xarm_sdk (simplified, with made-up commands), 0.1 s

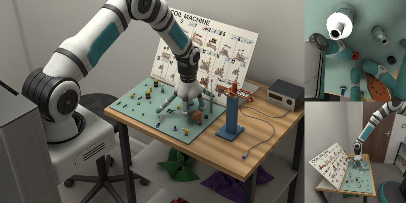R 649 71 14, 0 0 -100, -43 -90 0, 26, tips 0 -21 133, 113 -37 129, 13 17 133, -12 17 132, -112 -36 130. Base. Camera -444 -944 1162, 54 60 -59, 71 -70 -6
arm.set_servo_cartesian([649.5, 70.7, 13.5, 179.9, 0.1, -25.2])
arm.set_gripper_position(141)
arm.move_thumb(0.0, -21.0, 132.5)
arm.move_index(112.6, -36.8, 128.9)
arm.move_middle(12.6, 17.1, 133.1)
arm.move_ring(-12.0, 17.3, 132.4)
arm.move_little(-111.6, -36.2, 130.4)
base.move(0.0, 0.0, 0.0)

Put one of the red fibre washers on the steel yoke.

arm.set_servo_cartesian([649.2, 70.2, 0.2, 179.9, 0.1, -25.2])
arm.move_thumb(0.0, -21.2, 132.9)
arm.move_index(112.1, -36.1, 129.6)
arm.move_middle(12.7, 17.1, 133.0)
arm.move_ring(-12.0, 17.4, 132.4)
arm.move_little(-113.0, -36.6, 128.9)
base.move(0.0, -0.1, 0.0)
